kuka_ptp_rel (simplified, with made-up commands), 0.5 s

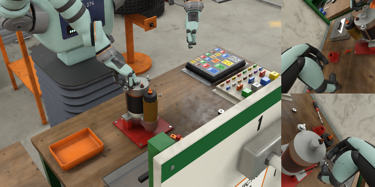R joints 144 36 -138 128 56 -33 134, 422 -50 183, 0 1 -100, 94 33 0, 7, tips 15 25 90, 15 53 92, 6 37 62. L joints 118 89 -107 124 111 -47 29, 443 213 252, 0 0 -100, -77 64 0, 15, tips 14 -20 91, 14 -59 92, 6 -37 62. Torso joints 277. Base. Camera 1133 -520 795, -64 48 -60, 62 79 -3

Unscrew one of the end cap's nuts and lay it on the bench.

R: PTP_REL {A1 2.57, A2 -15.92, A3 5.53, A4 -13.58, A5 61.36, A6 -27.21, A7 21.82}
R: GRIP(7.5)
L: PTP_REL {A1 0.12, A2 0.11, A3 0.04, A4 0.05, A5 0.12, A6 -0.12, A7 -0.01}
L: GRIP(15.7)
